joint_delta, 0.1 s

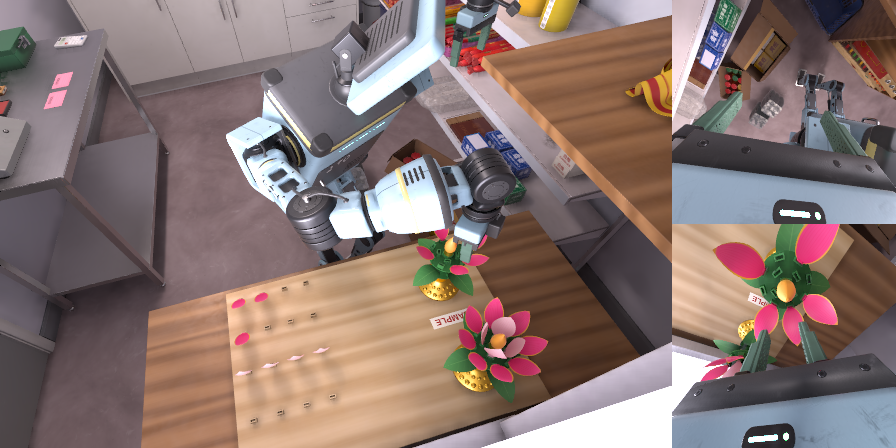R joints 136 16 -85 69 -81 102 -139, 586 -80 233, 10 2 -99, -25 97 0, 41. L joints 64 129 11 124 148 -107 33, 213 363 341, 0 0 -100, 0 -100 0, 110. Torso joints 393. Base. Camera 737 -523 890, -49 34 -81, 65 76 -7

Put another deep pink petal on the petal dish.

R534592486618547509574500 L500499499502499501501500 T501 B500500500
